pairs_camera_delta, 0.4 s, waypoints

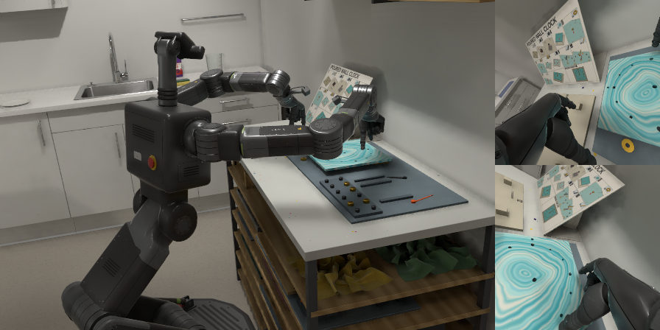R 433 -84 1712, 7 93 35, 48 -34 81, 66, tips 15 -9 124, 15 102 125, 7 44 74, -10 40 66, -21 39 60. L 190 -142 1823, 6 93 36, -55 33 -77, 66, tips 15 9 124, 15 -102 125, 6 -44 75, -10 -40 66, -21 -39 60. Base. Camera 645, -7 -93 -36

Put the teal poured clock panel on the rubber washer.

R: position x=+46 y=+28 z=-36 rotation rx=+0.2 ry=+2.8 rz=+0.9 thumb thumb_x=+0 thumb_y=+0 thumb_z=+0 index index_x=+0 index_y=+0 index_z=+0 middle middle_x=+0 middle_y=+0 middle_z=+0 ring ring_x=+0 ring_y=+0 ring_z=+0 little little_x=+0 little_y=+0 little_z=+0 | L: position x=+52 y=+48 z=-4 rotation rx=-0.2 ry=-1.6 rz=-1.0 grip=+1 thumb thumb_x=+0 thumb_y=+0 thumb_z=+0 index index_x=+0 index_y=+0 index_z=+0 middle middle_x=+0 middle_y=+0 middle_z=+0 ring ring_x=+0 ring_y=+0 ring_z=+0 little little_x=+0 little_y=+0 little_z=+0 | base forward=+0 left=+0 turn_left=+0.0
